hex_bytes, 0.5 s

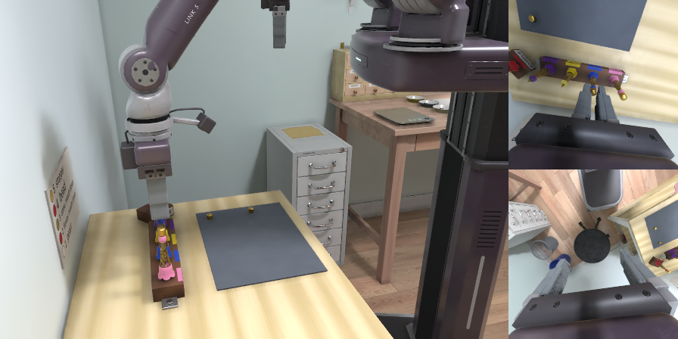R 63 100 1117, 0 100 0, -9 0 -100, 94. L -160 312 613, 0 100 0, 25 0 -97, 13. Base. Camera 431, -1 37 93, 100 2 0

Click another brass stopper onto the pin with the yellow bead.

8008008008008008000008D97EC7FF800800800CA1800800800
